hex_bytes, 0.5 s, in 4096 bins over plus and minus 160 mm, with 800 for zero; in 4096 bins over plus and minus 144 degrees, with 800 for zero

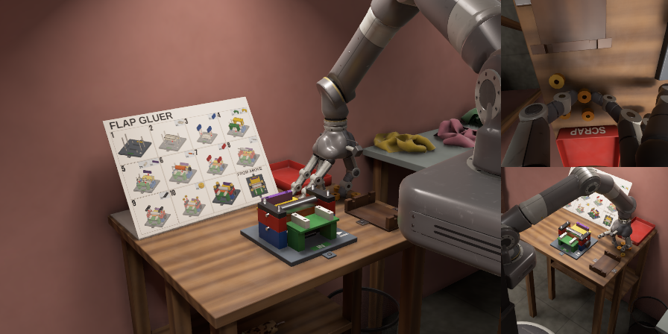R 208 523 1327, 0 100 0, -90 0 -43, 22, tips 0 -24 176, 30 125 157, 0 21 178, -30 122 160. Base. Camera 547, -1 32 95, 100 4 0

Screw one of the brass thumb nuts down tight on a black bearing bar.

8028046E4800800800F8F80086E7CF80075A8828007527B680075188C800800800
